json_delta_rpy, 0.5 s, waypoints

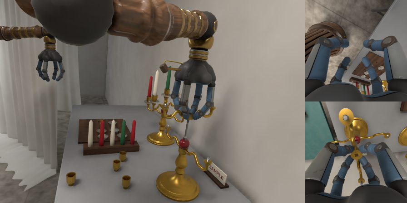R 623 -598 291, 0 0 -100, 97 22 0, 27, tips 0 -22 178, 24 0 178, 0 25 178, -23 0 178. L 471 359 259, 0 0 -100, 66 75 0, 59, tips 0 40 179, 39 0 179, 0 -39 179, -39 0 179. Camera 93 -936 468, 69 68 -24, 71 -69 11

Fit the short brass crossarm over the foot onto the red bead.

{"right": {"position": {"x": -0.4, "y": -0.1, "z": -12.1}, "rotation": {"roll": 0.0, "pitch": 0.1, "yaw": 1.2}, "grip": 0.06, "thumb": {"thumb_x": 0.0, "thumb_y": 17.1, "thumb_z": -9.6}, "index": {"index_x": -23.9, "index_y": 0.7, "index_z": -13.9}, "middle": {"middle_x": -0.1, "middle_y": -26.2, "middle_z": -14.7}, "ring": {"ring_x": 26.0, "ring_y": -0.2, "ring_z": -15.0}}, "left": {"position": {"x": -0.1, "y": -0.1, "z": 0.1}, "rotation": {"roll": -0.1, "pitch": 0.0, "yaw": 0.0}, "thumb": {"thumb_x": 0.0, "thumb_y": 0.9, "thumb_z": 0.0}, "index": {"index_x": -0.1, "index_y": 0.0, "index_z": 0.0}, "middle": {"middle_x": 0.0, "middle_y": 0.1, "middle_z": 0.0}, "ring": {"ring_x": 0.1, "ring_y": 0.0, "ring_z": 0.1}}}
